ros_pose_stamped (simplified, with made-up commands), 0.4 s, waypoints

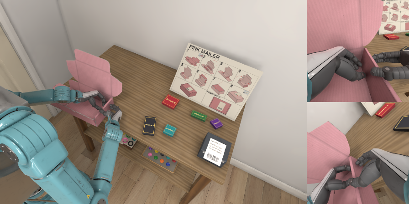R 430 -135 65, 26 95 -18, 83 -32 -45, 55, tips 16 13 124, 22 80 125, 5 87 127. L 451 -96 30, 10 -59 -80, -99 -15 -1, 21, tips 15 -26 125, 21 -63 125, 4 -62 125. Base. Camera -13 -574 841, 60 24 -76, 46 -88 8
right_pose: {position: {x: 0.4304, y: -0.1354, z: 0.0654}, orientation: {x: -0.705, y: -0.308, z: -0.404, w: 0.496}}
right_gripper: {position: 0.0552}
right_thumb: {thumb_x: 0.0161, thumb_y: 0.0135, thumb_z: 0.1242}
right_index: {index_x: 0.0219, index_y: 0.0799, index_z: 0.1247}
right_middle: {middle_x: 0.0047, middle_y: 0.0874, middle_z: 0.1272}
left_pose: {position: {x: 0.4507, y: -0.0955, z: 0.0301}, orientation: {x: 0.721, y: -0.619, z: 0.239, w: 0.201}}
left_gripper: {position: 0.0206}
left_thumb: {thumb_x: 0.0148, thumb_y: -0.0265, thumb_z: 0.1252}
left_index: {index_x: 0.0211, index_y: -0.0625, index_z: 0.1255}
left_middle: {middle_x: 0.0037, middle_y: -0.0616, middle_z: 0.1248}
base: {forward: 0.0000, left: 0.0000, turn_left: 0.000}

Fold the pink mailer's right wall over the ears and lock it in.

right_pose: {position: {x: 0.4284, y: -0.1208, z: 0.0718}, orientation: {x: -0.728, y: -0.267, z: -0.316, w: 0.546}}
right_gripper: {position: 0.0257}
right_thumb: {thumb_x: 0.0159, thumb_y: 0.0294, thumb_z: 0.1218}
right_index: {index_x: 0.0206, index_y: 0.0691, index_z: 0.1237}
right_middle: {middle_x: 0.0041, middle_y: 0.0767, middle_z: 0.1237}
left_pose: {position: {x: 0.4512, y: -0.1174, z: 0.0304}, orientation: {x: 0.718, y: -0.620, z: 0.239, w: 0.208}}
left_gripper: {position: 0.0325}
left_thumb: {thumb_x: 0.0228, thumb_y: -0.0174, thumb_z: 0.1265}
left_index: {index_x: 0.0209, index_y: -0.0631, index_z: 0.1257}
left_middle: {middle_x: 0.0046, middle_y: -0.0664, middle_z: 0.1258}
base: {forward: 0.0001, left: -0.0001, turn_left: 0.000}
